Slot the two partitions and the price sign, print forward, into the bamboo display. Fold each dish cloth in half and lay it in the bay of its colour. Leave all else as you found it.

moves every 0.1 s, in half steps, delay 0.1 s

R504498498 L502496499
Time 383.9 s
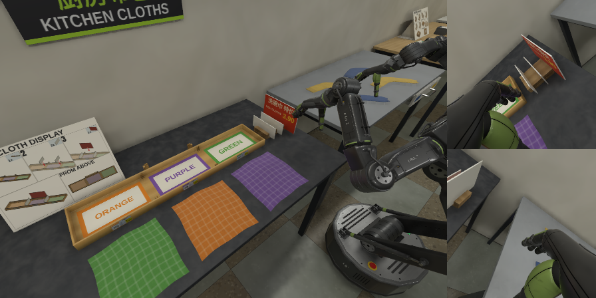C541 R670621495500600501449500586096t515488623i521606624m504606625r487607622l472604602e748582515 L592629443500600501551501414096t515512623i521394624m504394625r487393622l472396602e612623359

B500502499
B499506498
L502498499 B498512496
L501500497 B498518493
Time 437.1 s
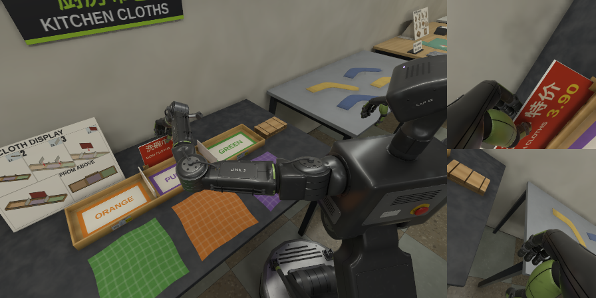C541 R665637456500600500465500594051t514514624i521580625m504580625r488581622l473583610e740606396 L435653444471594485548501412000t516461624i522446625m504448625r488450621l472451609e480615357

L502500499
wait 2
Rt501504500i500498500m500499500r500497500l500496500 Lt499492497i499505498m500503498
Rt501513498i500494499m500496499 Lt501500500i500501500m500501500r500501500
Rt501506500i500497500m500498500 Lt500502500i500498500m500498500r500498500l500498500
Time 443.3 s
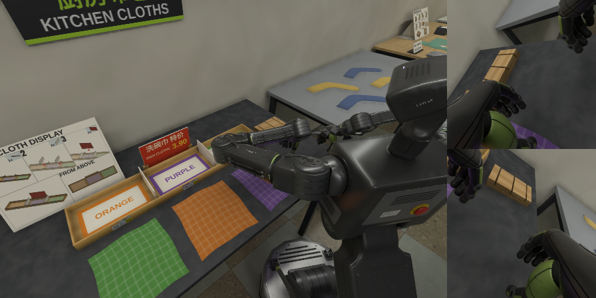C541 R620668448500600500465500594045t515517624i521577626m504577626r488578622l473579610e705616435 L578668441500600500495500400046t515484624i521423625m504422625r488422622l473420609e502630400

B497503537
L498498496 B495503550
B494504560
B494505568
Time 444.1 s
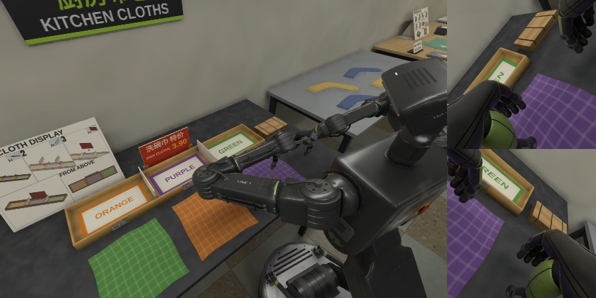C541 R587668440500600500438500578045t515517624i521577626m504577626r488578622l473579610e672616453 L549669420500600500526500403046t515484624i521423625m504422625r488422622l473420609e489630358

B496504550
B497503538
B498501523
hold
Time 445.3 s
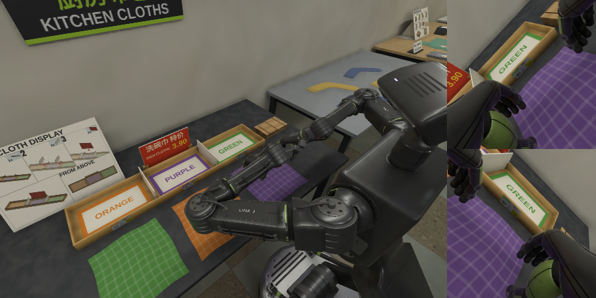C541 R570668431500600500426500567045t515517624i521577626m504577626r488578622l473579610e652616459 L536668405500600500542500409046t515484624i521423625m504422625r488422622l473420609e488630334

R497552493 L498552490503498501500
R496556491 L498556490503496501500
R498552490503498501500 L498552490503498501500
R498542492503498503500 L498540492503498501500
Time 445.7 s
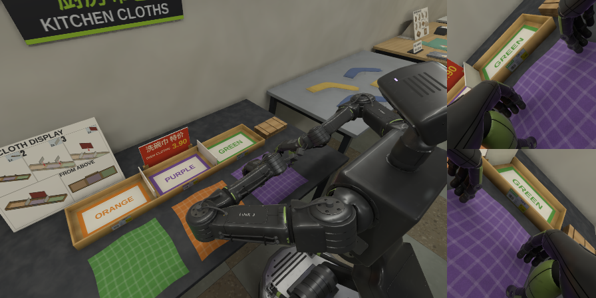C541 R569679430500600500425500566045t515517624i521577626m504577626r488578622l473579610e650622459 L535679404499600501543501410046t515484624i521423625m504422625r488422622l473420609e488636331

R500522496 L499522494
R501506497 L501506497
hold
hold
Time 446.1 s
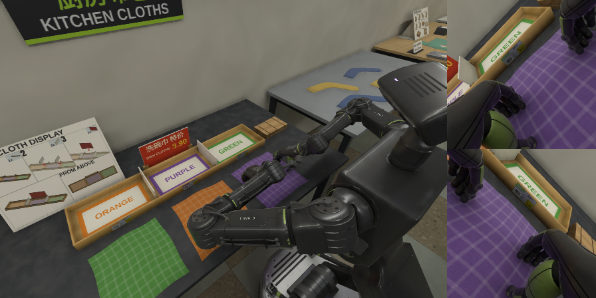C541 R569684429498600502424498565045t515517624i521577626m504577626r488578622l473579610e650626458 L535684403499600502544502410046t515484624i521423625m504422625r488422622l473420609e489639328

Rt500499500
hold
hold
Rm500500499 L502502499
R502502499t499500500
hold
R502502499
hold
Lt501499500
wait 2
R500502500t500505500i500494499m500496500r500495500l500497500 L500502500t501495500i500504500m500504500r500505500l500504500
R498502501 L499502503
R495502504i500494500m500496501r500495500l500497500 L498502505i500504500m500504500r500505500l500504500
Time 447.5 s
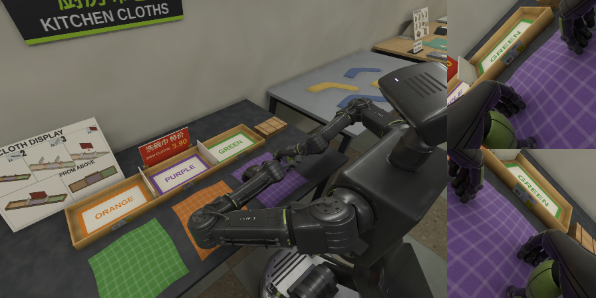C541 R568684429499600501424498565045t515516624i521576626m504577625r488577622l473579610e650626458 L535684403499600502544502410045t514484624i521424625m504423625r488423622l473421609e489639328

R494502507i500496500m500496500r500495500l500497500 L496502506i500504500m500504500r500506500l500504500
R494502507t501501500i500496500m500495500r500495500l500497500 L495502509t501494500m500504501r500506500l500505500
R493502508i500495500m500495500r500495500l500497500 L493502510t501498500i500503501m500504501r500506500l500504500
R493502508m500495500r500495500l500496500 L493502510i500503500m500505500r500506500l500505500
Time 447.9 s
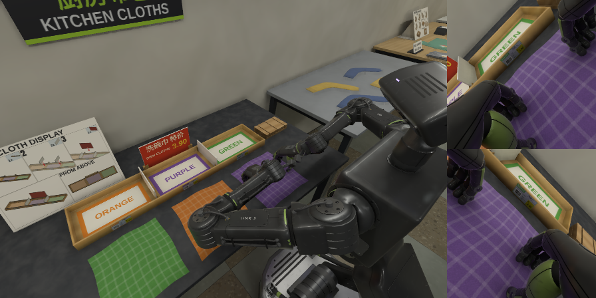C541 R568684430499600501424498565040t514515625i521569625m504571625r488570622l472574610e649626458 L535684404499600502544502410041t514485625i521429625m504429625r488431622l473427609e489639329

R494502507t501503500i500496500m500495500r500495500l500496500 L495502509i500504500m500506499r500506500l500505500
R494502507t501504500i500495500m500495500r500495500l500496500 L495502509t501496500i500505500m500505500r500506500l500505500
R493502508t501504500m500495500r500494500l500495500 L495500509t501496499m500505500r500506500l500505500
R493502508i500495500m500495500r500494500l500495500 L495502509i500505500m500504500r500506500l500505500
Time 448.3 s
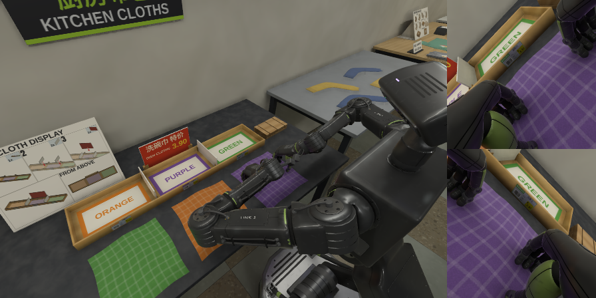C541 R566684431499600501424498565038t514510625i521563625m504564625r488564622l472570610e649626458 L534684405499600501544502410040t514490625i521434625m504436625r488438622l473433609e489639330

R494502507i500495500m500495500r500494500l500494500 L495502509i500505500m500505500r500506500l500505500
R494502507i500495500m500495500r500494500l500494500 L496500506i500504500m500505500r500506500l500505500
R494502507i500495500m500495500r500494500l500494500 L496502506t500496500i500504500m500505500r500506499l500505500
R494502507i500495500m500495500r500494500l500494500 L497502508i500504500m500505500r500506499l500505500
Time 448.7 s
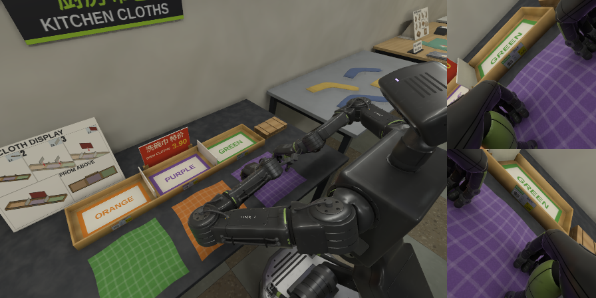C541 R565684432499600501424498565034t514508625i521557625m504558625r488556622l472563610e648626458 L533684407499600502544502410032t515488624i521441625m504442625r488446622l473439609e489639330

R494502507i500495500m500495500r500494500l500494500 L497502508i500504500m500505500r500505500l500505500
R494502507i500495500m500495500r500494500l501494500 L496502506i500504500m500505500l500506500
R494502507i500495499m500495500l501494499 L496502506i500504500m500505500l500506500
R494502507m500495500l500494499 L496502506i500504500m500505500l500505500
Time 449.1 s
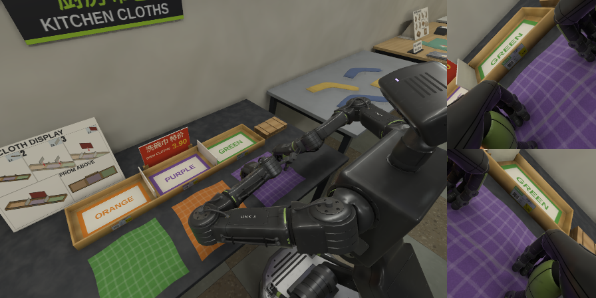C541 R564684433499600501424498565027t515509625i521550625m504552625r488549622l472555610e648626458 L532684408499600502544502410027t514489624i521446625m504448625r488452622l473446610e489639331

R494502507t501514499m500499500 L496502506i500504500m500504500
R494500507t501519498i500497499m500499499l500498500 L496502506i500503500
R494500507t501524497i499495498m500498499 L496502506t501490500i500499500m501500500
R495502504t501519497m500497499 L496502506t501484499i500501499m500501499
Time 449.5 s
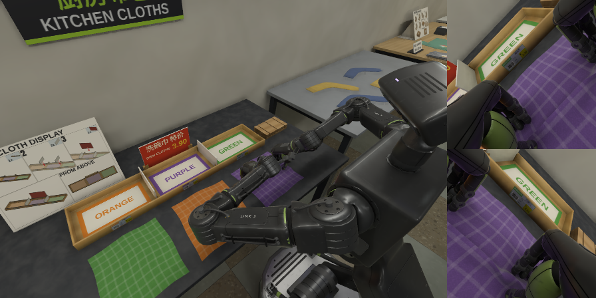C541 R563684434499600501424498565016t515516624i521545624m504548625r488546622l472549609e647625458 L532684410499600502544502410021t514489624i521451625m504454625r488453622l473451610e489639331

Rt501511499m500496500 Lt501479498i500504498m500502499
Rt501509499i500498499 Lt502478497i500504498m500503499
Rt501510498m500498499 Lt501483498i500502500
R500500500 Lt501488498i500501500
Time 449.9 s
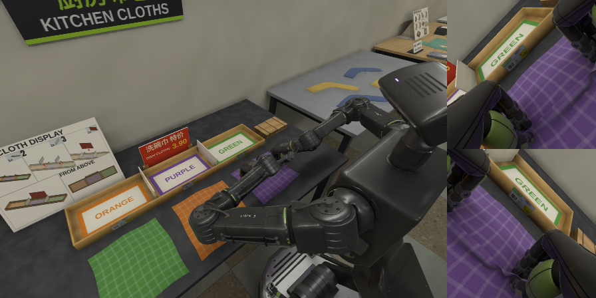C541 R562685435499600502424498565001t515528624i520543623m504545625r488546622l472549609e647625458 L531684410499600502544502410002t515474623i520459622m504455624r488453622l473451610e490639331

hold
Li500502499
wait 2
R500496500 L500498500t501491498
R500494500 L500496500
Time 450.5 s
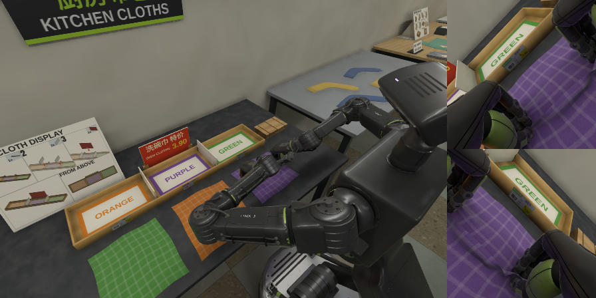C541 R562685435499600502424498565001t516529623i520544623m504546624r488546622l472549609e647625458 L531684410499600502544502410000t515471623i521457623m504456624r488453622l473451610e489639331

hold
L502496499
hold
R502494499 L502494499
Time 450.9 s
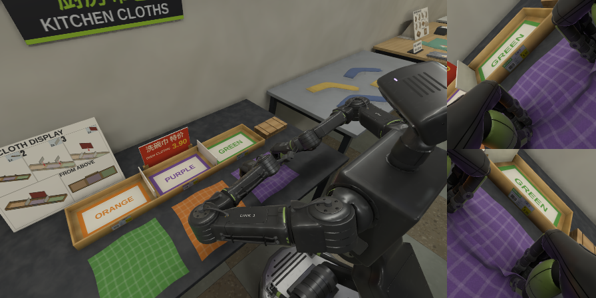C541 R562684435499600502424498565000t516530623i520544623m504545624r488546622l472549609e647625458 L531684411499600502544502410000t515469623i521456623m504456624r488453622l473451610e489639331

R502486499 L502486499
R502474499 L502474499
R502460499 L500460500
R503448501499500498500 L497448499
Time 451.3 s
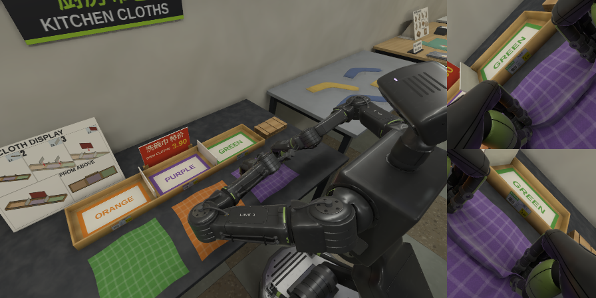C541 R562680435498600502424498565000t516530623i520544623m504545624r488546622l472549609e647624458 L531681411499600502544502410000t515468623i521456623m504456624r488453622l473451610e489638332

R502444504 L496444500497500499500
R502446504499500498500 L494444501
R502458504 L496458502497500499500
R501470502497500499500 L498472501
